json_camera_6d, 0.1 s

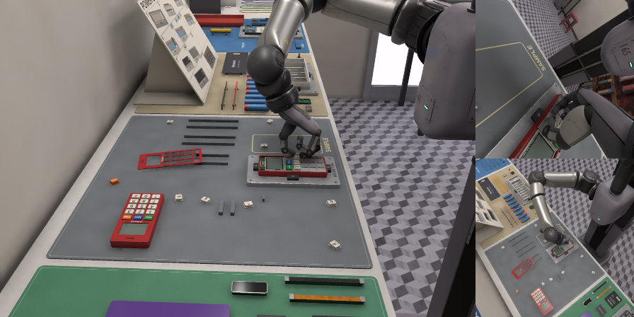R 119 -1 895, -16 91 37, 99 16 3, 1, tips 14 29 91, 15 49 92, 5 36 57, -8 35 50. Base. Camera 473, -1 -87 -50
{"arm": {"position": [0.119, -0.001, 0.895], "rotation": [0.036, -0.373, 0.927, 0.987, 0.159, 0.026], "gripper": 0.001, "thumb": [0.014, 0.029, 0.091], "index": [0.015, 0.049, 0.092], "middle": [0.005, 0.036, 0.057], "ring": [-0.008, 0.035, 0.050]}, "base": [0.000, 0.000, 0.000]}

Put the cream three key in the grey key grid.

{"arm": {"position": [0.119, 0.000, 0.896], "rotation": [0.036, -0.373, 0.927, 0.987, 0.159, 0.026], "gripper": 0.003, "thumb": [0.015, 0.027, 0.091], "index": [0.015, 0.051, 0.092], "middle": [0.005, 0.036, 0.058], "ring": [-0.008, 0.034, 0.051]}, "base": [0.000, 0.000, 0.000]}
